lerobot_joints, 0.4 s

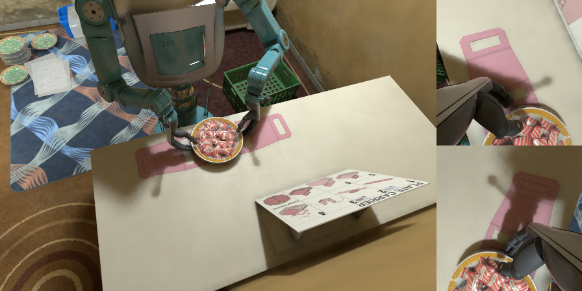R joints 15 12 -33 119 14 -92 150, 434 -52 44, 46 73 -51, 0 -57 -82, 25, tips 15 27 124, 21 67 125, 4 68 125. L joints 17 41 -33 123 35 -79 156, 435 165 42, 45 -73 -52, 0 -58 82, 41, tips 15 -19 124, 21 -75 126, 4 -74 125. Torso joints 310. Base. Camera 854 -125 852, -42 19 -89, 32 95 5
{"right_j1.pos": 15.2, "right_j2.pos": 12.5, "right_j3.pos": -33.3, "right_j4.pos": 119.2, "right_j5.pos": 13.9, "right_j6.pos": -92.4, "right_j7.pos": 150.0, "right_grip.pos": 26, "right_thumb_x.pos": 15.4, "right_thumb_y.pos": 26.9, "right_thumb_z.pos": 124.0, "right_index_x.pos": 20.7, "right_index_y.pos": 67.0, "right_index_z.pos": 125.5, "right_middle_x.pos": 3.9, "right_middle_y.pos": 67.7, "right_middle_z.pos": 125.1, "left_j1.pos": 17.1, "left_j2.pos": 40.8, "left_j3.pos": -32.6, "left_j4.pos": 123.1, "left_j5.pos": 35.4, "left_j6.pos": -79.1, "left_j7.pos": 155.5, "left_grip.pos": 42, "left_thumb_x.pos": 15.0, "left_thumb_y.pos": -19.0, "left_thumb_z.pos": 124.1, "left_index_x.pos": 21.5, "left_index_y.pos": -74.9, "left_index_z.pos": 125.7, "left_middle_x.pos": 3.9, "left_middle_y.pos": -74.2, "left_middle_z.pos": 125.0, "t1.pos": 310.3, "forward.pos": 0.0, "left.pos": 0.0, "turn_left.pos": 0.0}

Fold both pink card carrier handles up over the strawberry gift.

{"right_j1.pos": 14.2, "right_j2.pos": 21.7, "right_j3.pos": -25.3, "right_j4.pos": 124.5, "right_j5.pos": 24.7, "right_j6.pos": -96.1, "right_j7.pos": 145.4, "right_grip.pos": 27, "right_thumb_x.pos": 15.6, "right_thumb_y.pos": 27.0, "right_thumb_z.pos": 124.1, "right_index_x.pos": 20.7, "right_index_y.pos": 66.8, "right_index_z.pos": 125.5, "right_middle_x.pos": 3.9, "right_middle_y.pos": 68.1, "right_middle_z.pos": 125.2, "left_j1.pos": 16.0, "left_j2.pos": 50.7, "left_j3.pos": -26.9, "left_j4.pos": 122.8, "left_j5.pos": 46.5, "left_j6.pos": -78.3, "left_j7.pos": 148.3, "left_grip.pos": 44, "left_thumb_x.pos": 15.2, "left_thumb_y.pos": -18.5, "left_thumb_z.pos": 124.1, "left_index_x.pos": 21.4, "left_index_y.pos": -75.0, "left_index_z.pos": 125.7, "left_middle_x.pos": 3.9, "left_middle_y.pos": -76.4, "left_middle_z.pos": 125.1, "t1.pos": 310.2, "forward.pos": 0.0, "left.pos": 0.0, "turn_left.pos": 0.0}
